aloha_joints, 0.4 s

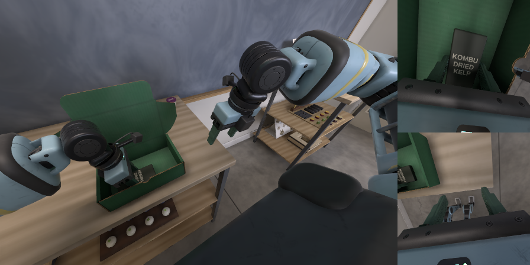R joints 142 66 -97 134 99 -82 68, 400 -243 151, 23 13 -96, 3 -99 -13, 70. L joints 110 25 -86 100 87 -80 -14, 484 29 21, 0 -22 -98, -100 -1 0, 58. Torso joints 404. Base. Camera 187 -41 430, 64 -37 -68, -50 -87 0
[1.921, 0.430, -1.501, 1.752, 1.519, -1.396, -0.246, 0.53, 2.484, 1.153, -1.691, 2.339, 1.731, -1.440, 1.179, 0.63, 0.404, 0.000, 0.000, 0.000]

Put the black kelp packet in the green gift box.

[1.912, 0.431, -1.506, 1.750, 1.512, -1.388, -0.248, 0.44, 2.478, 1.153, -1.695, 2.339, 1.726, -1.435, 1.178, 0.63, 0.406, 0.000, 0.000, 0.000]
